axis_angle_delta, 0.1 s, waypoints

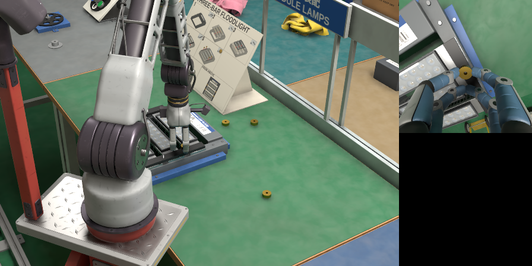R 677 58 75, 0 0 -100, -89 -46 0, 17, tips 18 -16 146, 18 17 146, -18 5 142, -18 -6 142. Base. Camera -666 -590 1128, 76 33 -56, 40 -92 0

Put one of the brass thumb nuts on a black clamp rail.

position: 0.1 0.1 -0.1; rotation: 0.00 0.00 -1.00 5.5; gripper: 0.4; thumb: 0.0 -0.1 0.0; index: 0.0 0.1 0.0; middle: 0.0 0.1 0.0; ring: 0.0 -0.1 0.0
base: 0.0 0.0 0.0
